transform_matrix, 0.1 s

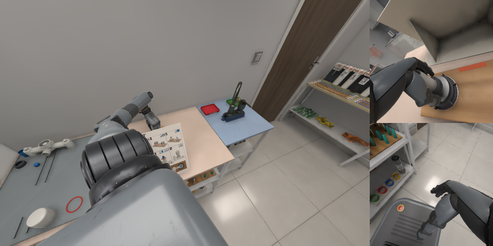R 190 -65 578, -37 37 -85, 90 -9 -43, 96, tips 17 -13 122, 29 106 123, 6 107 125, -18 107 121. L 258 652 905, 0 0 -100, -29 96 0, 55, tips 16 -11 124, 27 -82 125, 6 -83 125, -13 -41 61. Base. Head 54 46. Camera 98 66 1564, 41 56 -72, 81 -59 0
right matrix: 0.235 0.899 -0.370 0.190 0.924 -0.088 0.373 -0.065 0.303 -0.430 -0.851 0.578; gripper: 0.096; thumb: 0.017 -0.013 0.122; index: 0.029 0.106 0.123; middle: 0.006 0.107 0.125; ring: -0.018 0.107 0.121
left matrix: -0.957 -0.290 -0.001 0.258 -0.290 0.957 0.004 0.652 -0.001 0.004 -1.000 0.905; gripper: 0.055; thumb: 0.016 -0.011 0.124; index: 0.027 -0.082 0.125; middle: 0.006 -0.083 0.125; ring: -0.013 -0.041 0.061
base: 0.000 0.000 0.000
head: 0.943 0.800

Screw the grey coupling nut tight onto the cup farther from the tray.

right matrix: 0.235 0.899 -0.370 0.190 0.924 -0.088 0.373 -0.065 0.303 -0.429 -0.851 0.578; index: 0.029 0.106 0.124
left matrix: -0.690 -0.724 0.006 0.258 -0.724 0.690 0.000 0.652 -0.004 -0.004 -1.000 0.906; gripper: 0.057; thumb: 0.016 -0.010 0.124; index: 0.027 -0.083 0.125; ring: -0.013 -0.041 0.066
head: 0.940 0.799
